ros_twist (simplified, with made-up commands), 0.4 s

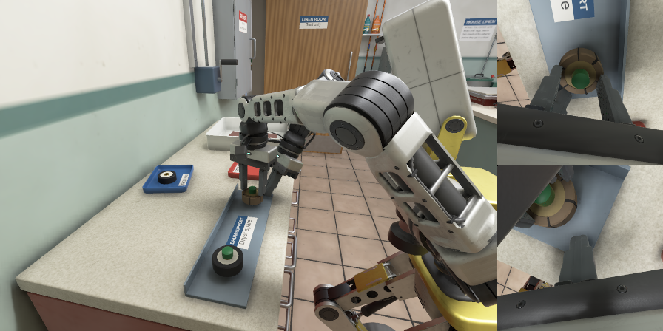R 401 -61 23, 38 24 -89, 53 -85 0, 0. L 438 -14 59, 0 0 -100, 92 -39 0, 45. Base. Camera 353 543 389, 15 -89 -43, -99 -17 0

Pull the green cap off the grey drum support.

right_twist: {linear: {x: 0.000, y: 0.000, z: -0.002}, angular: {x: 0.00, y: 0.00, z: 0.00}}
right_gripper: {position: 0.000}
left_twist: {linear: {x: -0.002, y: 0.000, z: 0.008}, angular: {x: 0.00, y: 0.00, z: 0.00}}
left_gripper: {position: 0.000}
cmd_vel: {linear: {x: 0.000, y: 0.000}, angular: {z: 0.000}}
